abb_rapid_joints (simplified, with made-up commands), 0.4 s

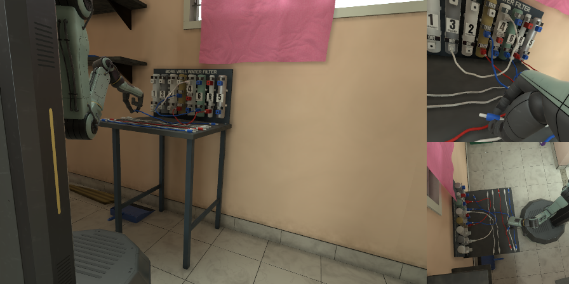R joints -20 -1 140 -33 -101 56, 513 51 794, 32 15 -94, 66 -74 11, 0, tips 19 42 148, 22 69 150, 8 54 76, -13 51 67. Torso joints 449. Base. Camera -565 -648 887, 95 23 -20, 24 -97 5
MoveAbsJ [-19.8,-1.0,140.3,-32.7,-100.8,55.9], v10, fine, tool0;
g_MoveTo 0.0;
Set_thumb [19.1,42.5,148.1];
Set_index [21.5,69.1,149.9];
Set_middle [8.2,54.0,76.2];
Set_ring [-13.4,50.8,67.3];
Set_torso [449.3];
Set_base [0.0,0.0,0.0];

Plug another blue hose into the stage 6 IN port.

MoveAbsJ [-10.0,5.0,138.7,-39.9,-103.7,58.6], v300, fine, tool0;
g_MoveTo 0.4;
Set_thumb [22.0,60.6,142.1];
Set_index [24.6,50.6,142.9];
Set_middle [8.2,54.1,76.3];
Set_ring [-13.4,50.8,67.2];
Set_base [0.1,0.0,0.0];
